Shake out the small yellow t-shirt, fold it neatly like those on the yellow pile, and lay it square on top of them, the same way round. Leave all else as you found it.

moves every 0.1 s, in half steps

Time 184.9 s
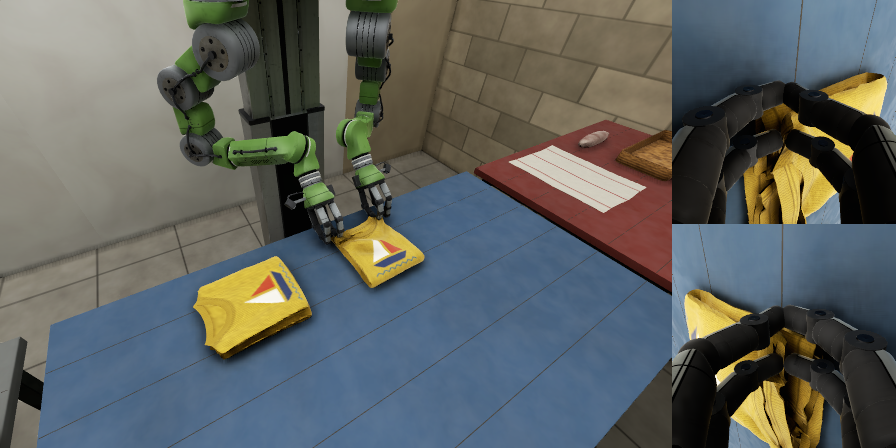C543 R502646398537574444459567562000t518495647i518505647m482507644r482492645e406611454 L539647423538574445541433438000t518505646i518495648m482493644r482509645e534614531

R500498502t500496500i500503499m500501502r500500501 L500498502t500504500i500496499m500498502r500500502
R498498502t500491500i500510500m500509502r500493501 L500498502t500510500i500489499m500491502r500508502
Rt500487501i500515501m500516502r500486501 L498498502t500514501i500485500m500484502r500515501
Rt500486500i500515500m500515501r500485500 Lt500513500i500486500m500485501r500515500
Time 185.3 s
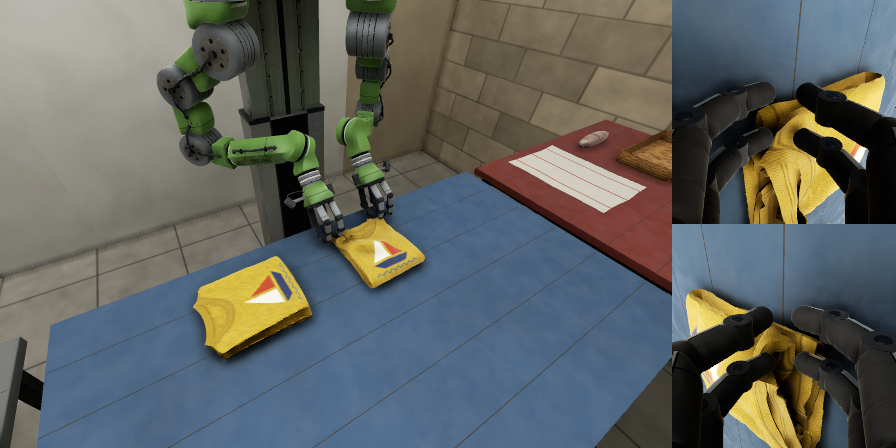C543 R502646398537574444459567562012t518486646i518513646m482515646r482486646e405610454 L539646423538574445541433438013t518515646i518487646m482485646r482515647e535613531

Ri500510500m500509500r500491500 Lt500508500m500492500r500508500
Rt500496500m500503500
hold
Li500499500
R500502502
L500502498
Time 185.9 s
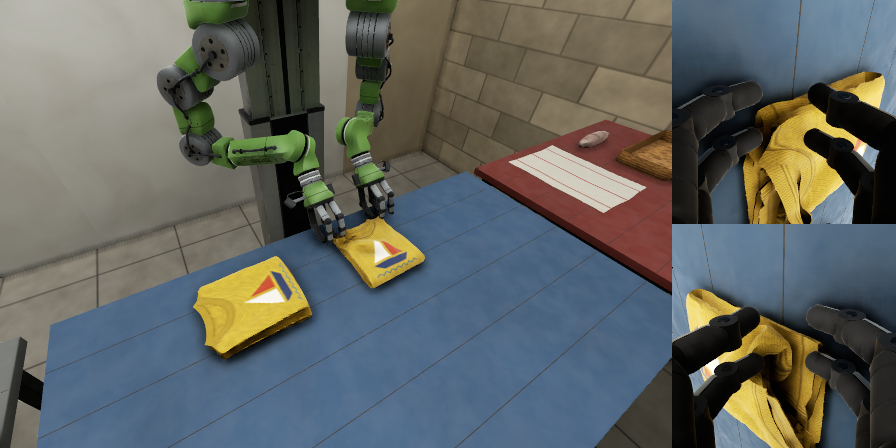C543 R502646398537574444459567562030t518477647i518523646m482523646r482477646e405610454 L539646423538574445541433438030t518523646i518477646m482477646r482523646e535613531

R500502500
hold
hold
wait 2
R495500509506502505500i500501500 L495500509506502505500i500499500
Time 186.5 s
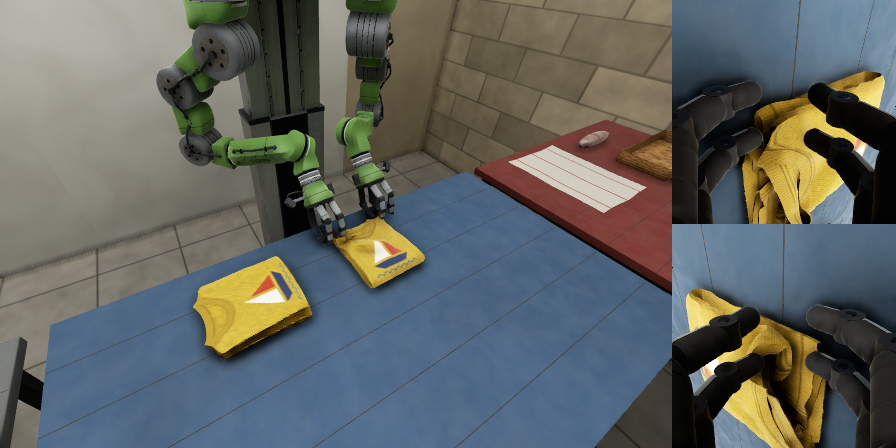C543 R502646398537574444459567562030t518477647i518523646m482523646r482477646e405610454 L539646423538574445541433438030t518523646i518477646m482477646r482523646e535613531

R492496517511502511500t500498500i500502500m500501500r500498500 L490498517511502511500t500502500i500498500m500499500r500502500
R490492519515500514500 L490494521515502514500
R488490517517502514500t500497500i500503500m500503500r500497500 L492490519517502514500t500503500i500497500m500497500r500503500
R491486511518502516500m500503500e540518499 L495484511519500514500e487496492
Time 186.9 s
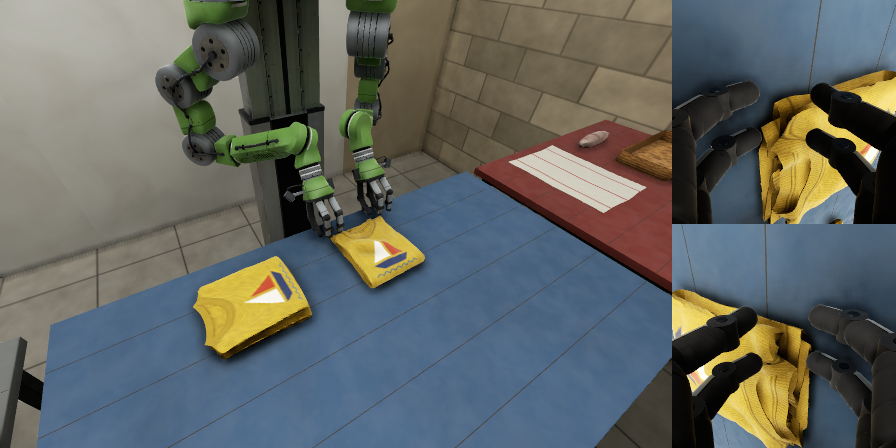C543 R500644402531581450455559567034t518475647i518525646m482524647r482476646e409609453 L537645427531581450545442432033t518525646i518476646m482476646r482525647e532612530

R494480501520500516500t500498500i500503500m500503500r500497500e554518500 L500480502520500514500t500503500i500497500m500497500r500503500e469502456
R496474496522500515500t500497500i500503500m500504500r500496500 L504476498522500515500t500503500i500497500m500496500r500503500
R497472494522500515500m500503500 L506472497522500515500i500497500m500497500r500503500
R497468492521500512500t500496500i500504500m500504500r500496500 L508468497523500513500t500503500i500496500m500496500r500504500
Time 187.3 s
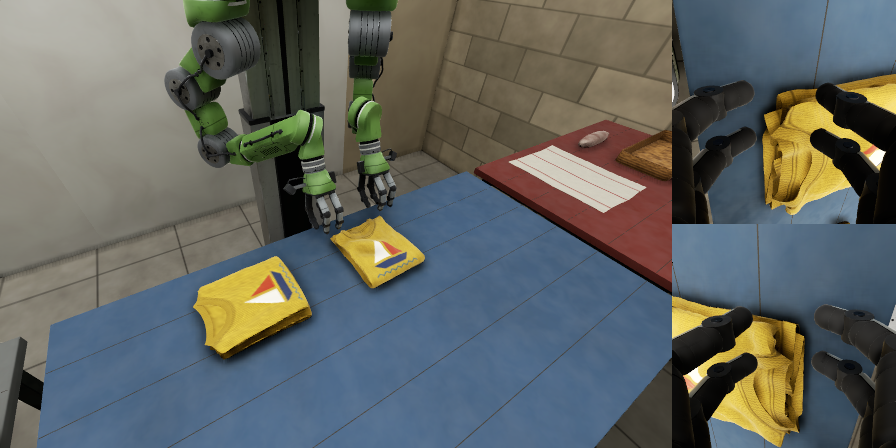C543 R498640403522591463449542575041t518472647i518528647m482528647r482472646e420611453 L536640428521590463550457425040t518528646i518472646m482472647r482528647e526612520

R497466490521500512500i500503500 L510464497521500510500
R499466490519500510500t500496500i500504500m500504500r500497500 L512466497519500510500t500504500i500496500m500496500r500504500
R499470490515500508500t500498500 L512472499515500510500
R499482494507500505500 L508484499
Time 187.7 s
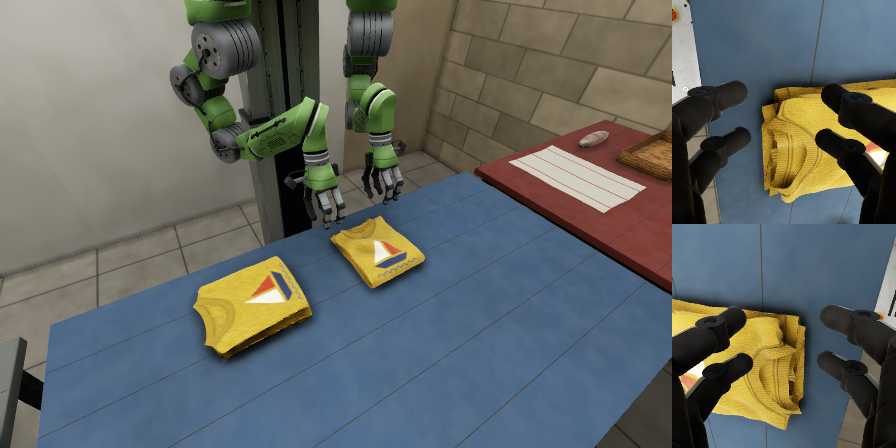C543 R498632401514597478446526580049t518467647i518532647m482532647r482468646e430605450 L539632428513597478553474419049t518533646i518468646m482468647r482532647e524607509

hold
hold
hold
R506510501498500500500i500499500m500499500 L498510498498500498500m500501500r500499500
